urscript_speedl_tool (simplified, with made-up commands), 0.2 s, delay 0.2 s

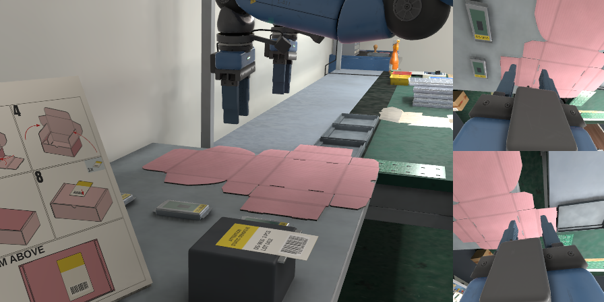R 142 195 1389, -3 100 -9, 33 9 94, 50. L 22 195 1044, 3 100 8, 33 -9 94, 50. Base. Camera 358, 0 25 97, 100 -2 0

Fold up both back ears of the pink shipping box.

right: speedl(in_tool([0.002, 0.010, 0.100, 0.00, 0.00, 0.00]), a=5)
right: rq_move(120)
left: speedl(in_tool([-0.002, -0.008, 0.100, 0.00, 0.00, 0.00]), a=5)
left: rq_move(118)
set_base([0.000, 0.000, 0.00])
